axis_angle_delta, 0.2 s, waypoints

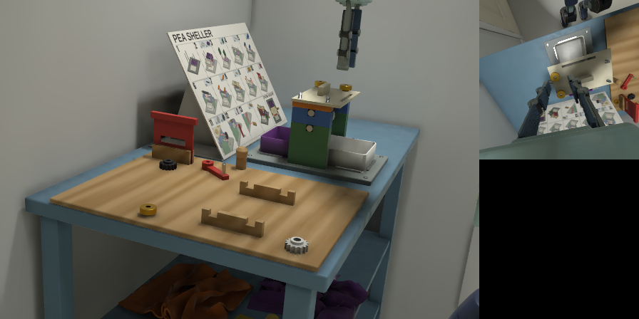R 413 -309 1090, 0 0 -100, 3 100 0, 44. Base. Camera 116 995 1262, 36 -88 -31, -91 -40 6

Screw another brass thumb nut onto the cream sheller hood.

position: 1.2 3.5 1.5; rotation: 0.00 0.00 1.00 10.0
base: 0.0 0.0 0.0
